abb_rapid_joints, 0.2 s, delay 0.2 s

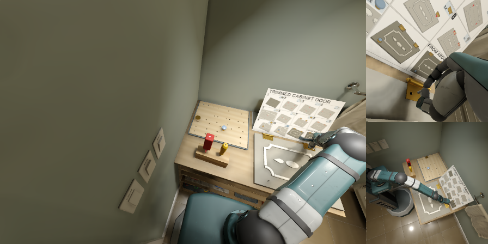R joints 38 64 70 2 -15, 643 -452 55, 1 -20 -98, 89 -44 10, 0, tips 18 35 106, 19 54 109, 7 44 63. Torso joints 671. Base. Camera 13 194 816, 60 18 -78, 28 -96 0
MoveAbsJ [38.2,63.9,70.1,2.2,-14.9], vmax, fine, tool0;
g_MoveTo 0.0;
Set_thumb [17.8,35.1,106.3];
Set_index [18.7,53.6,108.9];
Set_middle [6.7,44.5,63.1];
Set_torso [670.5];
Set_base [0.0,0.0,0.0];

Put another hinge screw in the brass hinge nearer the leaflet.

MoveAbsJ [38.2,65.2,69.3,1.4,-15.0], vmax, fine, tool0;
g_MoveTo 0.5;
Set_thumb [18.7,41.5,102.8];
Set_index [20.2,47.5,105.0];
Set_middle [6.7,44.0,63.5];
Set_base [0.1,0.0,0.0];
